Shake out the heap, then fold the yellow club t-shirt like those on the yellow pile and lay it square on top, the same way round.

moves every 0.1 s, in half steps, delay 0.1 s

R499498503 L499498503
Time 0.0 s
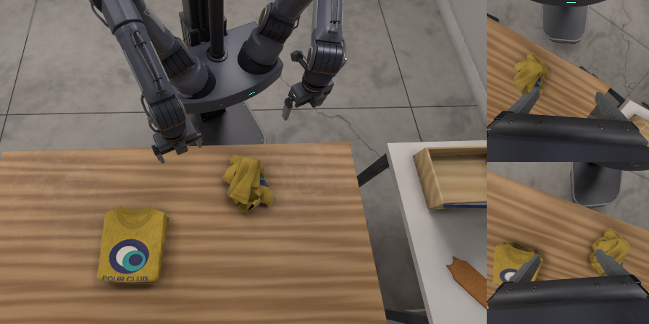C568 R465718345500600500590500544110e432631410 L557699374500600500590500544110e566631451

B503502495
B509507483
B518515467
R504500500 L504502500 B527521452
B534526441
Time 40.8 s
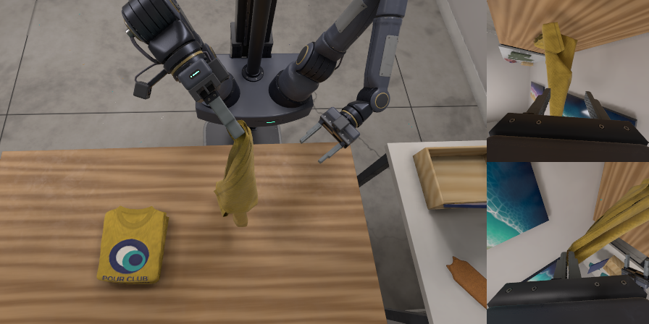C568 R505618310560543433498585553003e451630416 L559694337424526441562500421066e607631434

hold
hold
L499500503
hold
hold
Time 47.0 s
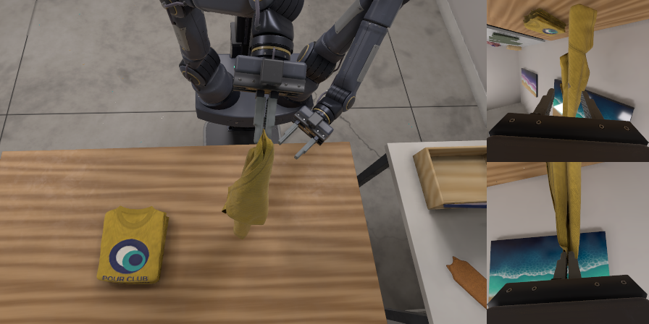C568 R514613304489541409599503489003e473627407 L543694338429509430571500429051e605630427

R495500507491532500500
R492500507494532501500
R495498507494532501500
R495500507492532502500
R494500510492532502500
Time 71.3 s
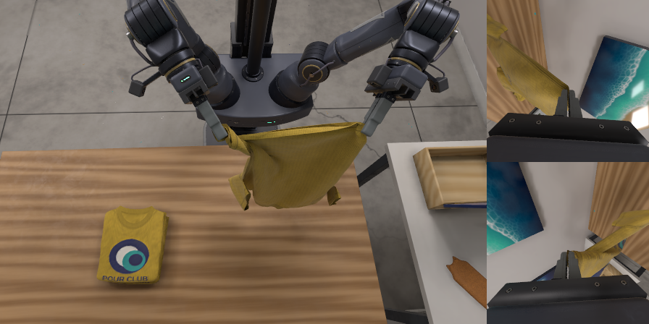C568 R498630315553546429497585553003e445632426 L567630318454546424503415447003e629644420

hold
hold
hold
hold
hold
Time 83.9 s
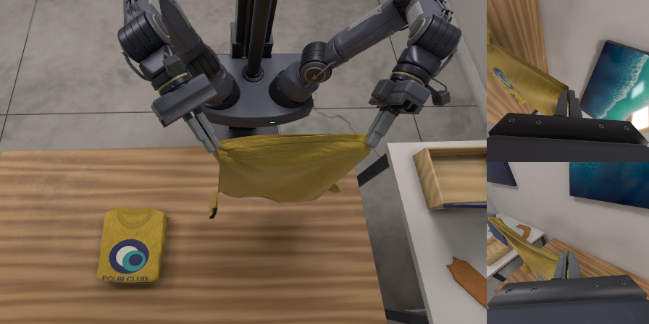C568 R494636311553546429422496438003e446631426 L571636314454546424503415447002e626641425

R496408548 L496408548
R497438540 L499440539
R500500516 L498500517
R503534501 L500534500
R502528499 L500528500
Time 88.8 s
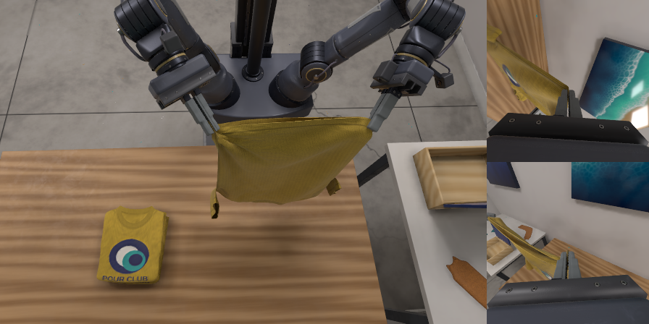C568 R494630318553546429422496438003e444632429 L570630321454546424503415447002e626641428

hold
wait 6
L500498504e485490515
Le472482524
Le468480524
Le472482520
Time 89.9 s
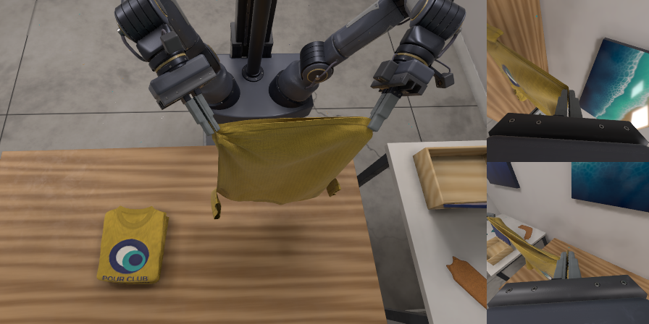C568 R494630318553546429422496438003e444632429 L570630321454546424503415447002e623639430

Le475486516
Le477488512
Le479490512
Le481490511
hold
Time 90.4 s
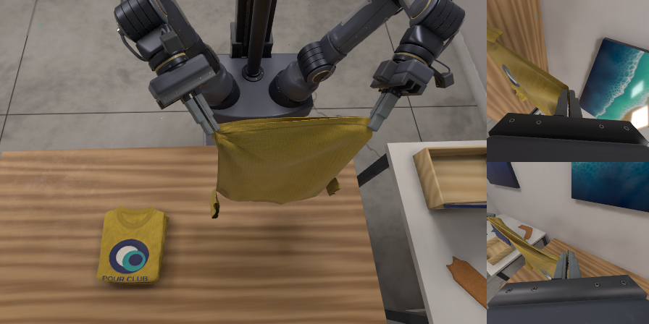C568 R494630318553546429422496438003e444632429 L570630321454546424503415447002e616635434

Le485494506
hold
Le485492506
hold
L501500502e487494505
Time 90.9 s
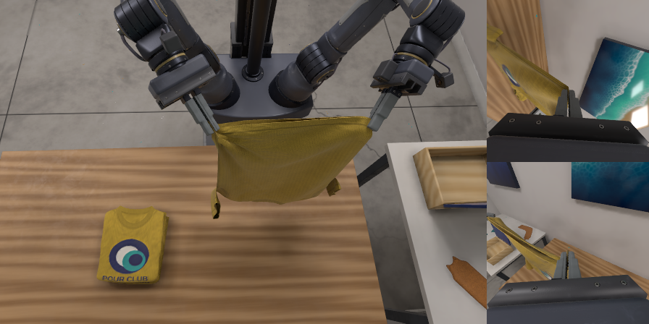C568 R494630318553546429422496438003e444632429 L570630321454546424503415447002e613633436

Le487496505
hold
Le492496502
hold
Le490496503
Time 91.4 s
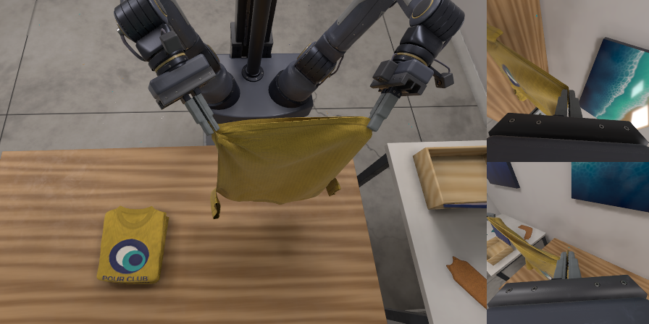C568 R494630318553546429422496438003e444632429 L570630321454546424503415447002e610632437

hold
Le489496504
L498498501
R500498491 L501498490497500499500
R502496474496500500500 L502496474496502500500
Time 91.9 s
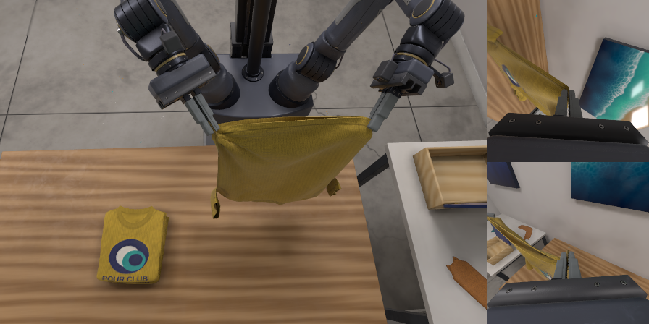C568 R494630318553546429422496438003e444632429 L570630321454546424503415447002e608631438

R503496446493500499500 L505496447493500499500
R503494423490500499500 L506494424488500500500
R504494411488500500500 L506494410487500500500
R503494409486500499500 L506494408487500500500
R503494409486500499500 L507494409486498499500
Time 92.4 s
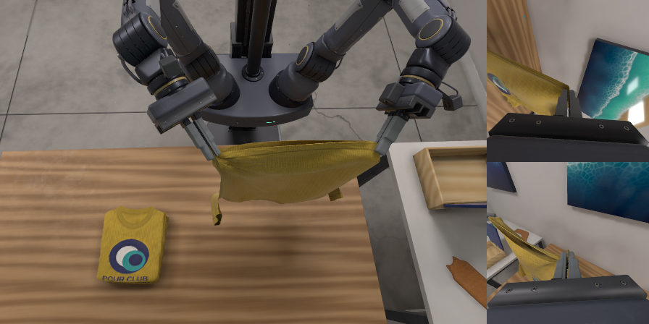C568 R495629302554541426422492438003e450630418 L571629305453541421502412453002e605630426

R502494412486502499500 L506494415486498499500
R503494414486502499500 L506494415484500500500e496516422
R505494413484500500500 L503496414484500500500e499522419
R504502411487500500500 L504502411487498500500e494526419
R503510409486502499500 L503510409487498500500
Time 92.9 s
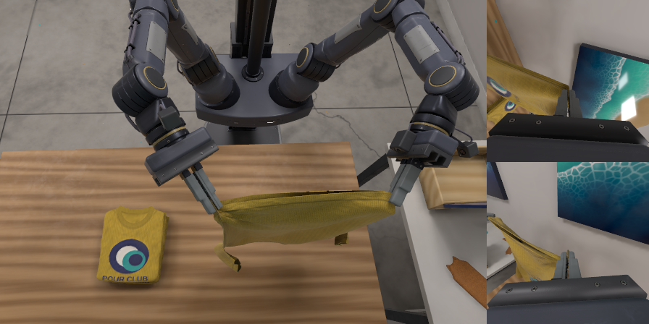C568 R496628277554531422422485440003e458631399 L573628281454531417501407464002e603633405

R503522405486504499500 L503524405486498499500
R505536404487504500500 L504536402486498499500
R506546410487502500500 L503546409486498499500
R502554421486502499500 L504554420487496500500
R500558445488502500500 L503558446488496500500
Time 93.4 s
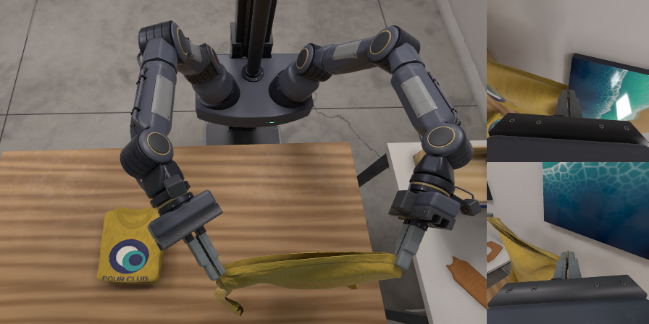C568 R497636252552522418421478443003e463641377 L574636255456522413501403475002e601644382

R500564470491504500500 L503562471
R499574503500502500500 L499572503500498500500
R498584526509500500500 L498584526509500500500
R497578549518500499500 L497580549518500499500
R498574563523500501500 L498574563523500501500
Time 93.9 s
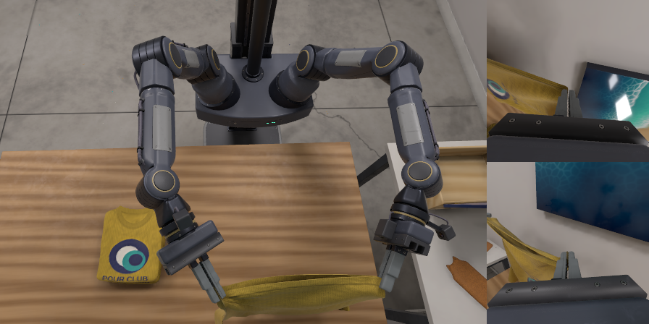C568 R497655246551519416420476445003e459645373 L575655249458520412501403478002e607648379

R496562573525500500500 L499564573523500501500
R498560579527502499500 L498560579525502500500
R497556582528504496500 L498554583525500500500
R496552584528504496500 L498550583523500501500e493468554
R497548586528504494500 L495548587523500501500
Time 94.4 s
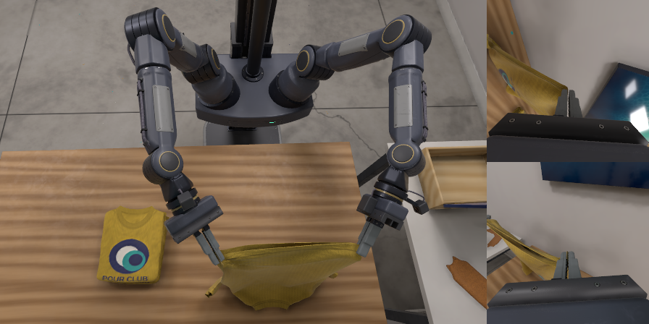C568 R497672264550537422419490443003e456637387 L574672267457537418502409458002e610640393

R497546586527504495500 L496546584523500501500
R496546584527504495500 L496546584523500501500
R496546584527504495500 L496548584521502500500
R497550582527504495500 L498550583521502500500
R498554581527504495500 L498552581523500501500
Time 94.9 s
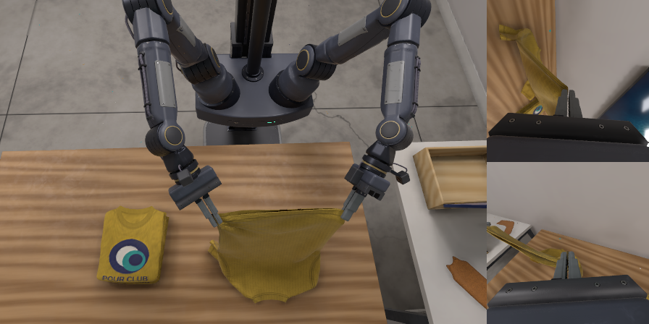C568 R495685286550553431416508446003e454632401 L573686290457553427503420440002e608634408

R498558579528504496500 L498556579525500500500
R495558578529506498500 L498560579524500498500
R497562577529506498500 L498562579524500498500
R497562577528506496500 L497562577523500501500
R497564577528506496500 L497564574523500501500
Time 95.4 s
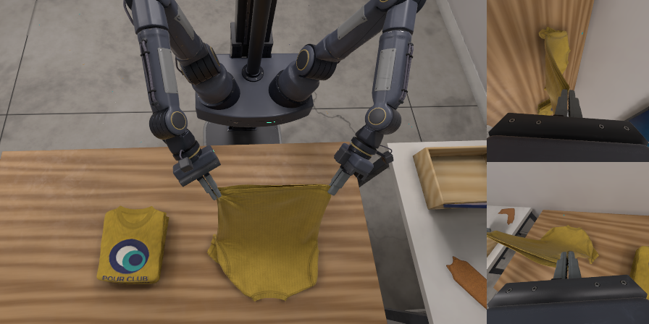C568 R494701307548567444414524454003e452630411 L572701311457567439503434425002e608632418

R496564573526506497500 L497564574523500501500
R497564570525504500500 L499564573522500499500
R495564571523504501500 L498564572522500499500
R497564570521502500500 L497564570520500498500
R495566571519502501500 L497566570518498499500
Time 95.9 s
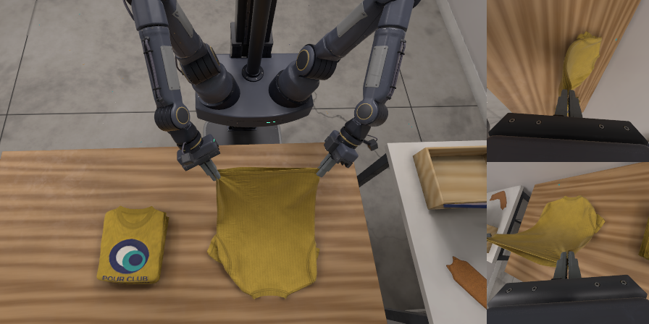C568 R493718326547578458413535466003e451630415 L571719330457577454504451413002e608631422

R497568570519500501500 L499568569518498499500
R497568565517500502500 L500568566518500499500
R496568564517500502500 L499566564518500499500
R497564561517500502500 L497564561518500499500
R496548548513500502500 L498550547513500500500
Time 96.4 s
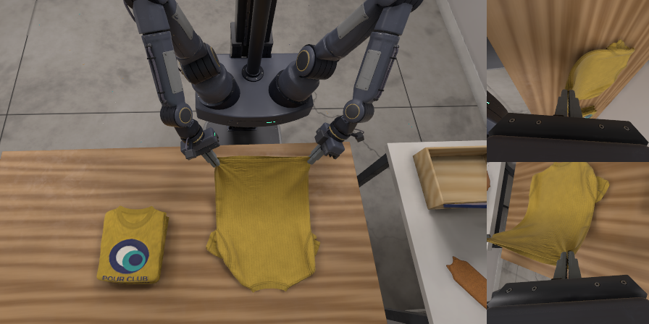C568 R492737344546584471412539472003e451630412 L570737347457584467505466406002e608632420

R497530529508500502500 L500532530509500500500
R500516516 L500514516
hold
hold
R499498503 L501498502
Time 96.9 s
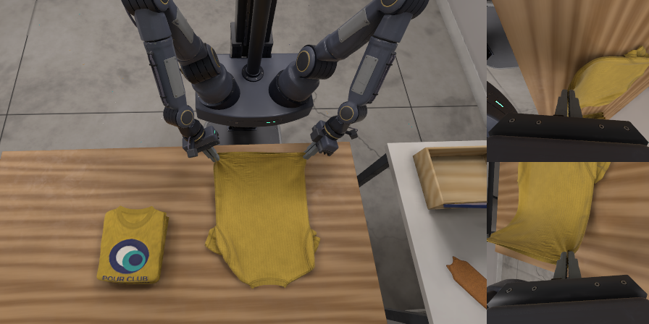C568 R492745351545586477411539475003e452631408 L570745354457586473505472404002e609632417

hold
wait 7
R499510507502500499500 L500508509502500499500
R500522516504500500500 L500522516504500500500
R497540529508500502500 L499540528509500500500
R497556536511500503500 L500556537512500498500
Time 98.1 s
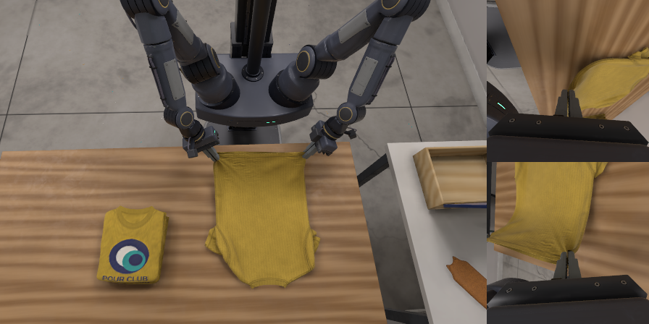C568 R492748353545587479411540476003e452631406 L570748356458587475505474403002e610633415

R498568542514502501500 L499568544515500499500
R496570543514502501500 L499570544515500499500
R498568542513500502500 L500568541513500500500
R499564539510500501500 L499564539511500499500
R497546529507500501500 L498546530506500499500
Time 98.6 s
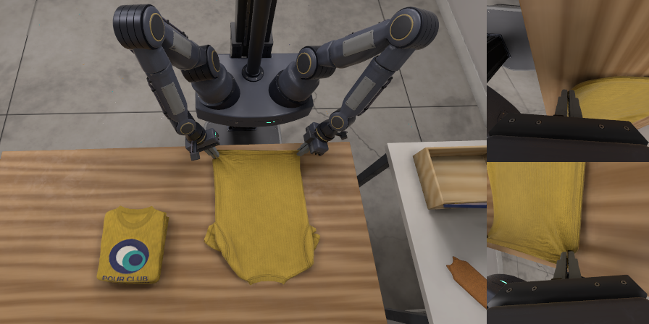C568 R491766363543590490411541481003e449638389 L570766367458590486505487401002e616641399

R497528520505500502500 L499528519504500500500
R499514510 L501514511
R500504504
hold
hold
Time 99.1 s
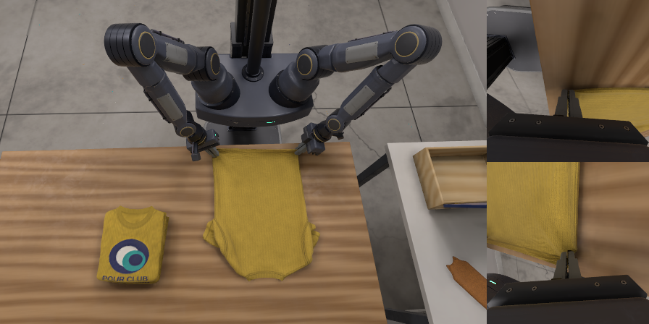C568 R491772367542590492410540483003e443644382 L569772370458590489505490401002e621647393

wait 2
R500500500
L502500499
R500500500
L501500502
hold
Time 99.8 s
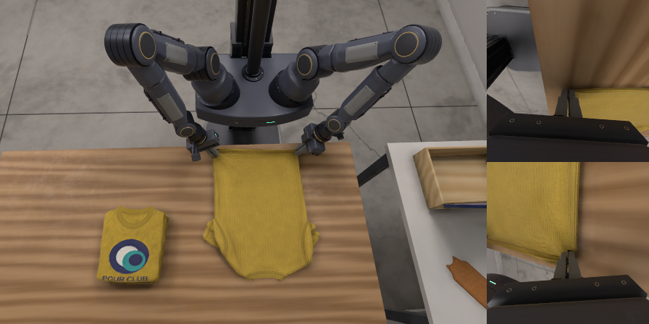C568 R491772366542590492410540483003e444644382 L570772370458590489505490401002e621647393

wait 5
R499500503500500500505 L499498503500500500510
L499498503500500500506
R499498503500500500522 L499498503500500500522
L502498504
R500496504499500498526 L502496504500500500521
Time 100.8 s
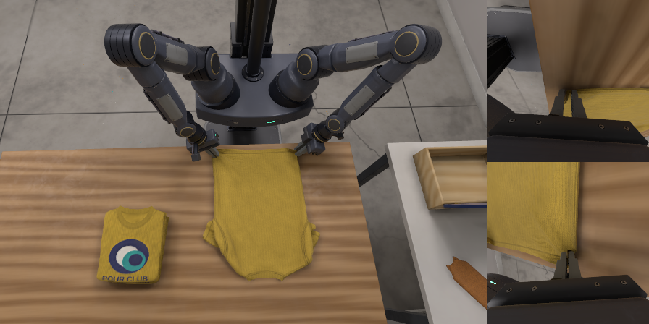C568 R491772366542590492410540483008e444644382 L570772370458590489505490401012e621647393

R498494505 L502494504
R497494504500500500500 L500494504500500500523
R498490501 L504492503
R496486500500500500503 L505486502
R492476498 L510474497e476472527
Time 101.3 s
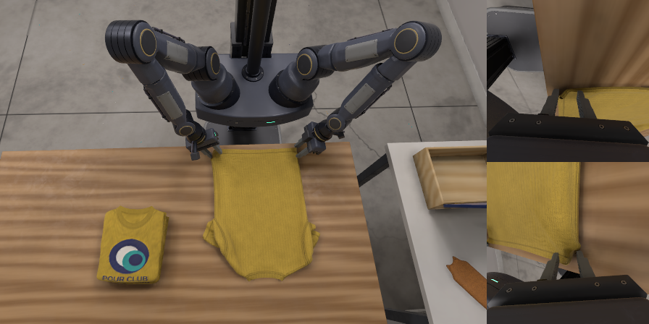C568 R490770367543590492410541483034e445643384 L570770371458590489505490401035e620645394

R485464494 L513462495500500500503e467464539
R481450490 L519450492e463458554
R480442488 L522442490
R483448489 L520448491
R486462492 L515462494
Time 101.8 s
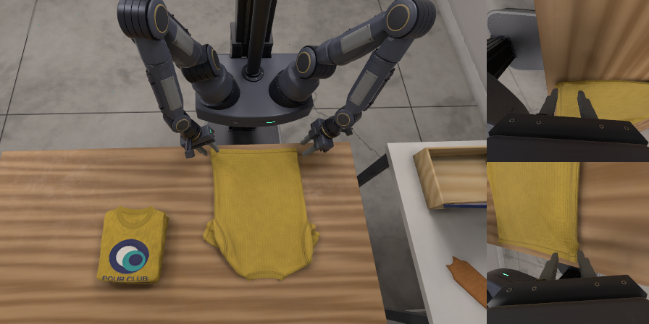C568 R486760365543590492411541483037e452634396 L574760369458590489505490401038e612636406

R492480498 L507482496
L502494499
hold
hold
R500494487482466505503 L502492487499500498500
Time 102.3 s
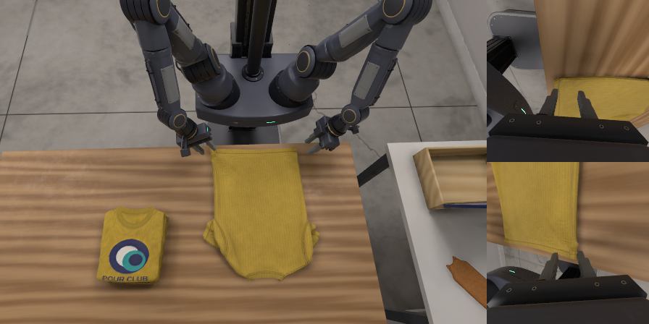C568 R484755363543590492410541483037e453632402 L576755368458590489505490401038e610634412

R499486473466432509504 L505486472498500496503
R496482463461418512500 L507482462500498496500
R494480460461416512506 L507482459500498496504
R496480455462416514500 L506480453500500496500
R496478452462418514500 L507478451499500494500
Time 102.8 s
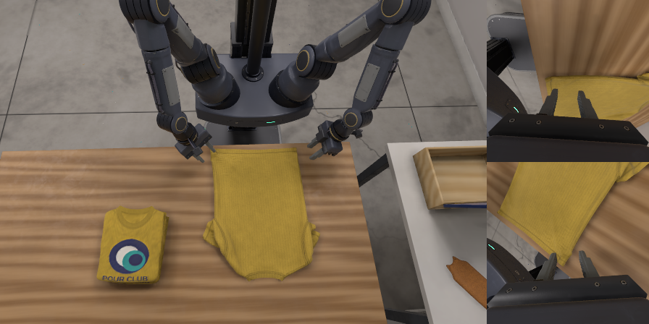C568 R484751356540591492432523430043e452632402 L578752360461591488505489401042e609634411

R495478448462420514500 L509478445499500494500
R494478447463420516503 L510478442499498494504
R495480441464418517500 L510480440499498494500
R494482439467418518500 L511482437498500492500
R493484438468418517500 L511484432498500492500
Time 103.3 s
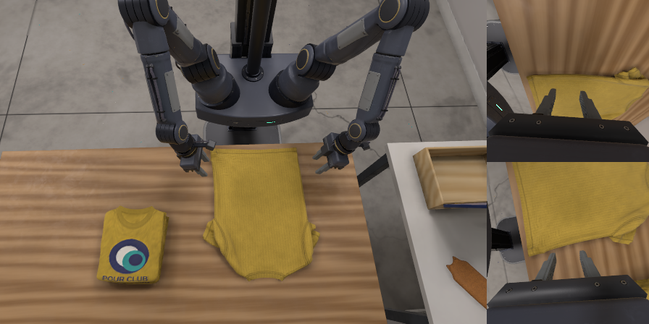C568 R483746342535593489499488401046e452633399 L580746345466593488505489401046e607634406

R493488438469418519505 L511486432498500492504
R493492438469420519500 L512492434499498494500
R495494441473424517500 L509496438499498494500
R498496462483452511500 L506498460
R498498488494482506500
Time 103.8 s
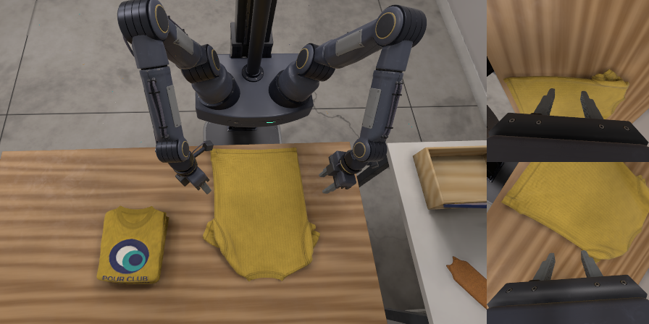C568 R481743325529595486568470433051e452636391 L583744327472595487505488401050e604637395

L502498504499500498500
L500498504
R501500502
R501500497498494501500 L500500496500500500503
R498502476490466508500 L503502473501500497500
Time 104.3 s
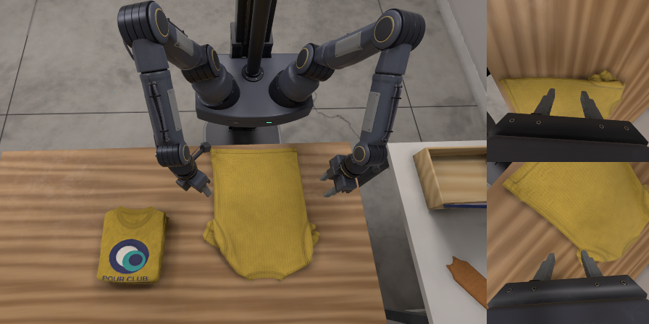C568 R481743323527595486574470440051e452637390 L584744326474596487505488401050e604638394

R495504450481436515504 L508504448499500494504e481516458
R493508438477420520500 L510508435499498494500
R492510440478416521505 L511510437499498494500
R493512442478416521500 L513512440498498492500
R494514444478416521504 L510514442498500492504
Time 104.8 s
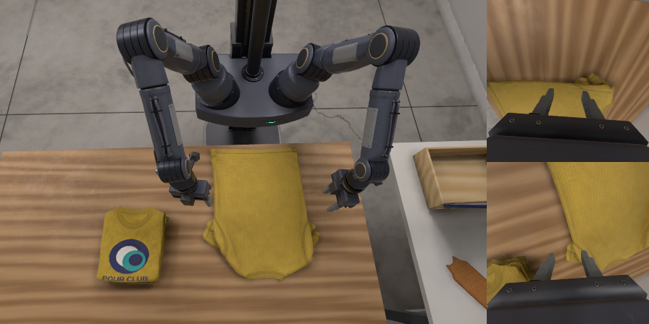C568 R480745310523596485597476493054e451642381 L586746312478597487505488401054e601642384

R494516447479416520500 L508516443499500494500
R494516451482414521500 L508516448499500494500
R496514455482412521500 L508514452499498494500
R497514461484414520500 L508514457
R497512465484412520500 L507512462498500496500
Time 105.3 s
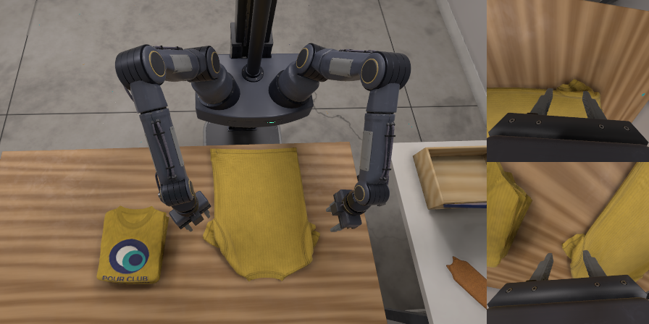C568 R479750296517597483574499567058e449651370 L588750298484598486505487401058e597650373

R497510470485418519503 L506512469500500496503
R498506483491450512500 L503506485
R500502496496480505500 L502500495499500498500
hold
R499496503500500500500
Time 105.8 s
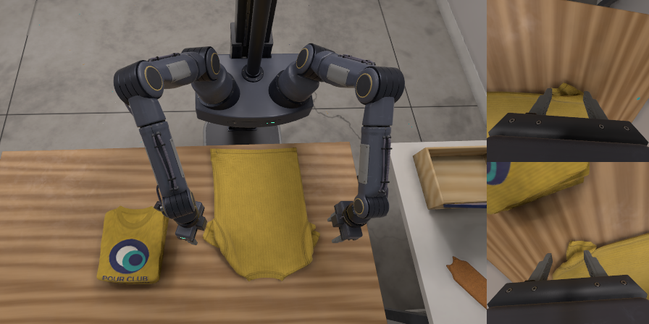C568 R478752289514597483526513596061e447657365 L590752291487598486505487401061e596656367

R499498503
L501500502
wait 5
R501498502
hold
hold
R505506502503500501500 L496506502502500499497
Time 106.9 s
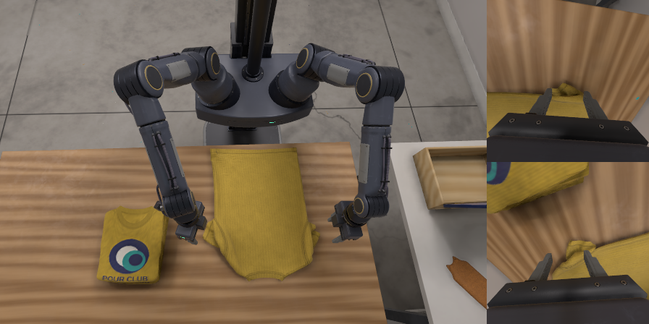C568 R478752290514597483526513596061e447657365 L590752291487598486505486401061e596655367

R509514500504500503497 L490514499504500498492
R513528500506500503500 L484528495506500499500
R518538499511500503500 L480538493510500497487
R520544498514500504500 L480542493511500496500
R518542499512500505500 L479542495511500496495
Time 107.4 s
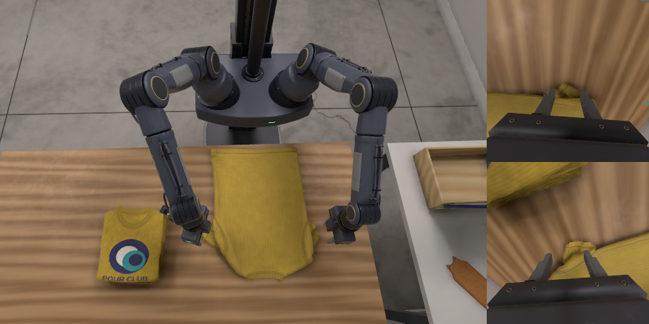C568 R482759289512599489526507596058e450661360 L586759289489599492505492400048e593660363

R513540502512500505496 L486540499510498497500
R509536504511502503500 L489536501510498497500
R508534502 L492534502
R505530502501500502500 L494532501
R504526503 L498528501
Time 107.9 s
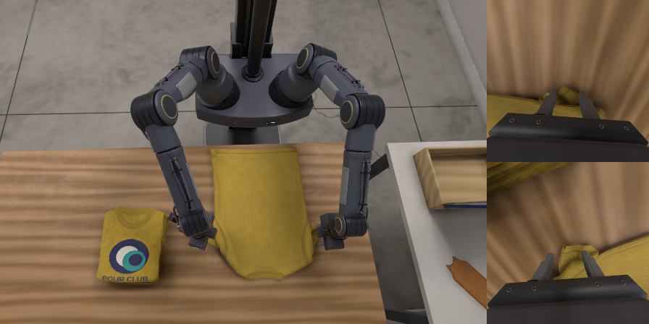C568 R484769289509600498527500596054e455669353 L583770288491600500505500400043e589669356

R502524504 L499524503
R501518502 L499516503
R498510501 L498508501
hold
R499504503500500500500 L501502502
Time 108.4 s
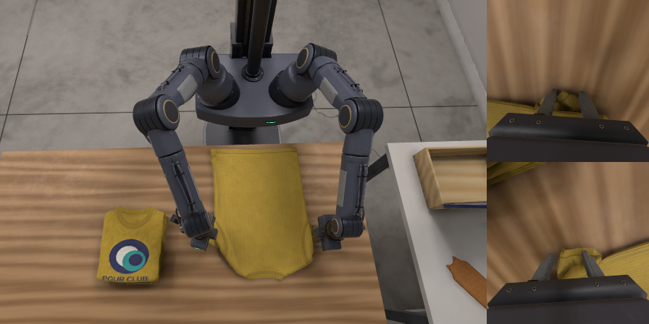C568 R485774289508600497526500597055e456672351 L582774288491600499505500400043e589672354

hold
hold
R501502502500500500493 L499502503500500500492
hold
hold
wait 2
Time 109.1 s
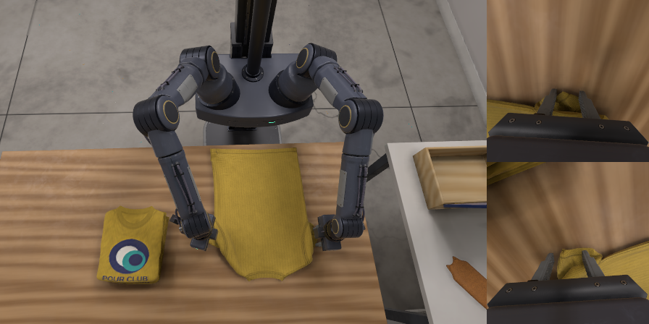C568 R485774289509600498526499596053e456672351 L582774288491600500505500400043e589673354

R498502501498500501497
hold
hold
hold
hold
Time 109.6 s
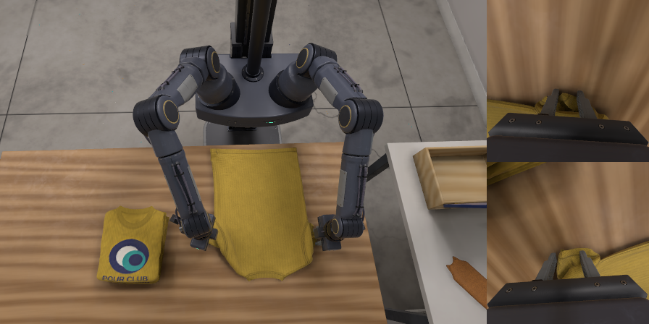C568 R485774289509600498526500597045e456672351 L582774288491600500505500400035e589673354

R499502503498500501493 L501502502499500498494
hold
hold
R500502500500500500500 L501502502500500500500
R500502500500500500492 L501502502500500500494
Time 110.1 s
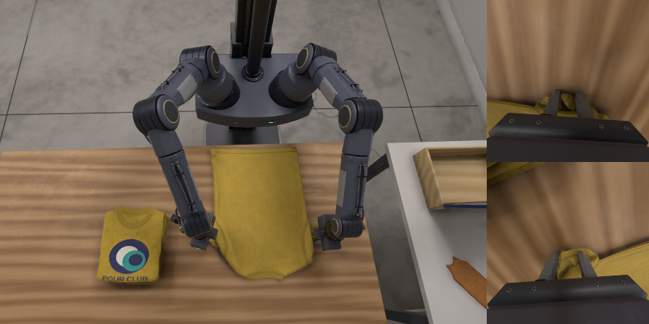C568 R485774289508600498526500596038e456672351 L582774288491600500505500400030e589673354

hold
hold
hold
R499502503498500501492 L501502502500500500493
hold
hold
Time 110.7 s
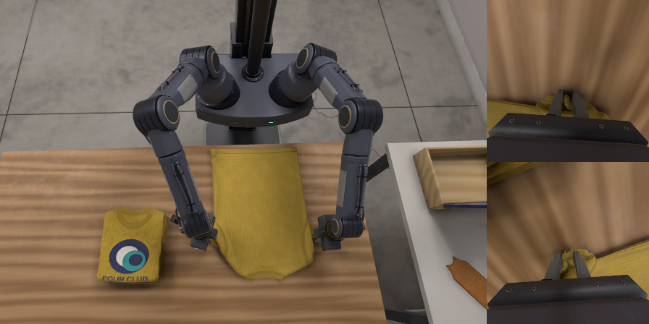C568 R485774289509600498526500596023e456672351 L582774288491600500505500400017e589673354

hold
R498502501500500500492 L501502502499500498494
hold
hold
hold
R501502502500500500493 L499502503500500500496
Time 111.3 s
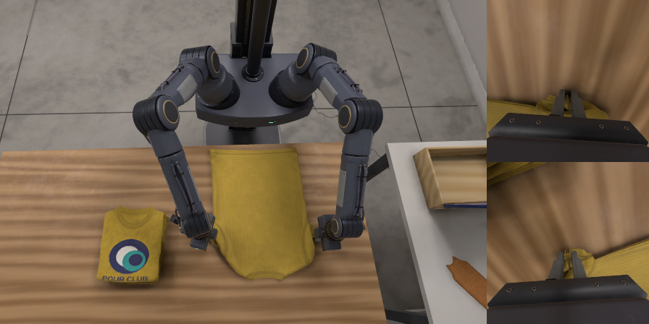C568 R485774289509600498526500596015e456672351 L583774288491600500505500400011e589673354

Le492504498
hold
hold
hold
R501502502498500501495 L501502502500500500495
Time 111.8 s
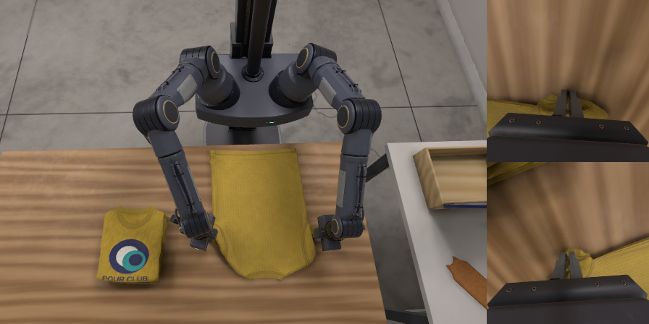C568 R485774289509600498526500596006e456672351 L582774288491600500505500400006e588673354

hold
hold
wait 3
R496498502 L505496502
R493492499 L509492500
R488486495499498498500 L516486496498500501500
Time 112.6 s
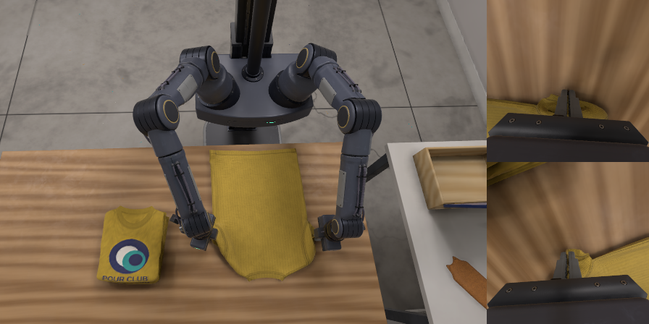C568 R485774289508600498526500596004e456672351 L583774288491600500505500400003e588673354

R484482491498498496500 L521482493497500504500
R478484485493496492500 L526484488495500507500
R475488479490494490500 L526488486492500511500
R473492476489492488500 L524492485492500511500
R474494473489492488500 L522494486492500511500
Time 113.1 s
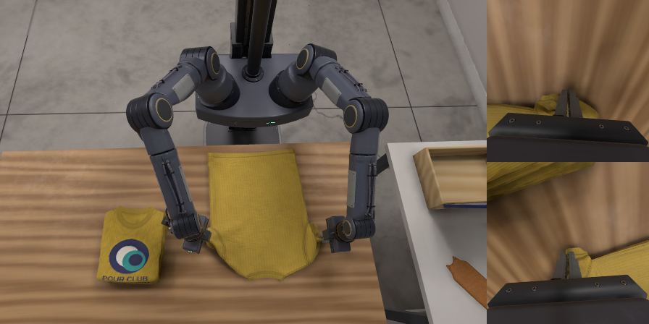C568 R480771285513599494523502597004e451672353 L588771285486599497505497400003e593673355

R480498479491494491500 L517496489494500510500
R488498486494498494500 L512498493495500507500
R494496494
R497498499
hold
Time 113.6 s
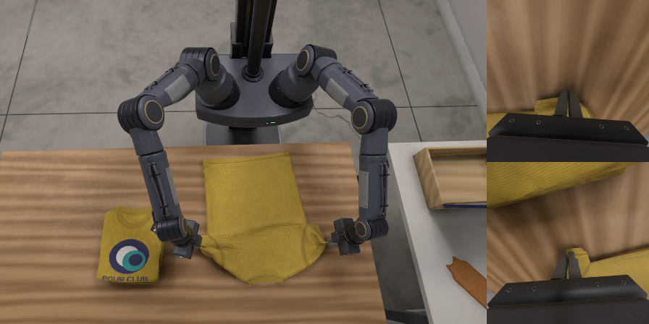C568 R476770280521597489520507598004e445675354 L592770283479598492505493400003e599674356

hold
hold
R502502504501496502500 L498500505502500499500
R503504505503494501500 L496502514
R504506507507494501500 L494506519503500501500
R503508510509492500500 L494506522503500501500
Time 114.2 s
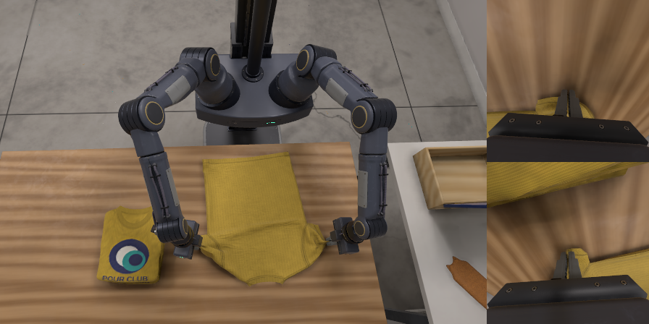C568 R476771281521597491517505598004e445676353 L592771284480598493505494400003e599674356

R505508509507492501500 L494506519504500500500
R504506507504494500500 L495504516
L497502511
hold
hold
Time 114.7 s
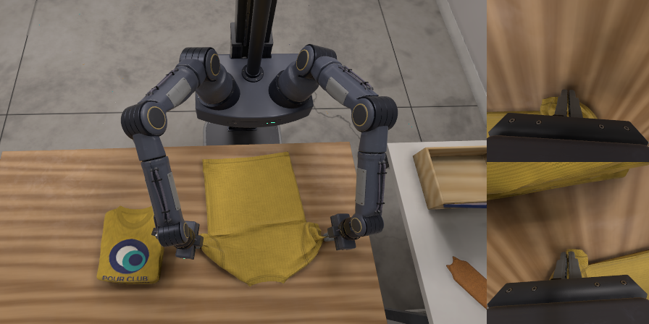C568 R477773282521598497512500599004e446679351 L590772288480598495505496400003e599672357

hold
R501498502500500500509
L501498502
R498498501500500500510 L500498500
R498498501500500500507 L501498497
R498498501500500500507 L503498496
R498498501 L503498496
